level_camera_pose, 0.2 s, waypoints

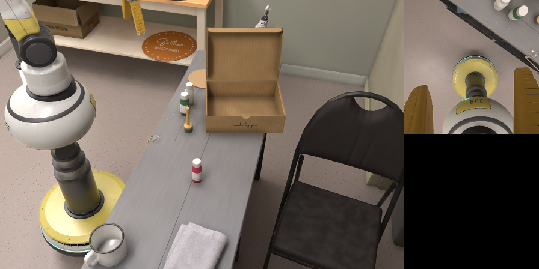R -253 721 1307, 0 100 0, 48 0 -88, 111. Camera 1054, 0 70 71, 100 0 0
R437680577500600500548500412111

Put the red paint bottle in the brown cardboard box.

R437685577
